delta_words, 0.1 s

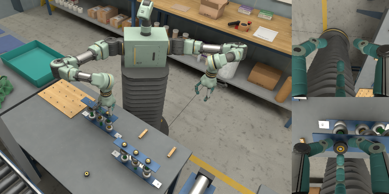R -170 965 838, -1 100 0, -44 0 90, 35, tips 0 -25 146, 23 13 146, -22 13 147. L 391 898 942, 0 100 0, -1 0 -100, 60, tips 0 37 146, 33 -19 146, -33 -19 147. Base. Camera 1136, 3 70 71, 100 -5 0

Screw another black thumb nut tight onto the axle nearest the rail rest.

R right 0 ccw 34 close 1t500500500i500500500m500500500 L right 0 open 1t500500500i500500500m500500500 B500500500
